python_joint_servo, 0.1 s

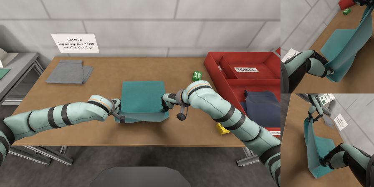R joints 28 40 -33 124 72 -95 47, 397 -117 978, -3 -1 -100, 76 65 -3, 0, tips 11 42 102, 17 38 103, 3 46 106. L joints 43 46 -61 125 55 -99 101, 397 106 944, -3 -1 -100, -99 17 3, 0, tips 14 -30 105, 18 -43 106, 4 -37 105. Torso joints 341. Base. Head 0 49. Camera 91 0 1466, 63 0 -78, 0 -100 0
right.servo_j([0.494, 0.705, -0.575, 2.171, 1.252, -1.660, 0.823])
right.gripper.move(0.000)
right.move_thumb(0.011, 0.042, 0.102)
right.move_index(0.017, 0.038, 0.103)
right.move_middle(0.003, 0.046, 0.106)
left.servo_j([0.755, 0.802, -1.062, 2.182, 0.960, -1.733, 1.763])
left.gripper.move(0.000)
left.move_thumb(0.014, -0.030, 0.105)
left.move_index(0.018, -0.043, 0.106)
left.move_middle(0.004, -0.037, 0.105)
torso.move(0.341)
base.move(0.000, 0.000, 0.000)
head.move(0.001, 0.848)

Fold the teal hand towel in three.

right.servo_j([0.490, 0.698, -0.577, 2.159, 1.230, -1.658, 0.838])
right.move_thumb(0.018, 0.072, 0.080)
right.move_index(0.015, 0.019, 0.091)
right.move_middle(0.004, 0.029, 0.096)
left.servo_j([0.761, 0.794, -1.065, 2.159, 0.968, -1.729, 1.751])
left.move_thumb(0.019, -0.073, 0.079)
left.move_index(0.015, -0.016, 0.089)
left.move_middle(0.005, -0.025, 0.096)
head.move(0.003, 0.847)
